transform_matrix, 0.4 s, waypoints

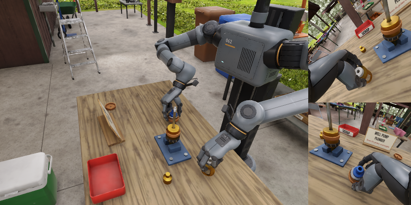R 483 -30 41, 3 34 -94, 97 -23 -5, 32, tips 16 14 124, 27 80 125, 6 45 64, -14 42 57. L 548 269 66, -1 0 -100, -100 8 1, 38, tips 16 -20 123, 26 -75 125, 6 -74 124, -14 -42 56. Base. Camera 947 520 625, -45 -68 -58, -84 54 1
right matrix: 0.228 0.973 0.031 0.483 0.912 -0.225 0.342 -0.030 0.340 -0.050 -0.939 0.041; gripper: 0.032; thumb: 0.016 0.014 0.124; index: 0.027 0.080 0.125; middle: 0.006 0.045 0.064; ring: -0.014 0.042 0.057
left matrix: -0.083 -0.996 -0.012 0.548 -0.997 0.083 0.001 0.269 0.000 0.012 -1.000 0.066; gripper: 0.038; thumb: 0.016 -0.020 0.123; index: 0.026 -0.075 0.125; middle: 0.006 -0.074 0.124; ring: -0.014 -0.042 0.056
base: 0.000 0.000 0.000

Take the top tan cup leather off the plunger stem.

right matrix: 0.229 0.973 0.032 0.483 0.912 -0.226 0.343 -0.030 0.341 -0.049 -0.939 0.014; gripper: 0.016; thumb: 0.019 0.030 0.122; index: 0.025 0.065 0.123; ring: -0.013 0.042 0.056
left matrix: -0.076 -0.997 -0.011 0.547 -0.997 0.076 0.000 0.269 0.001 0.011 -1.000 0.067; gripper: 0.023; thumb: 0.018 -0.045 0.117; index: 0.025 -0.063 0.122; middle: 0.006 -0.062 0.120
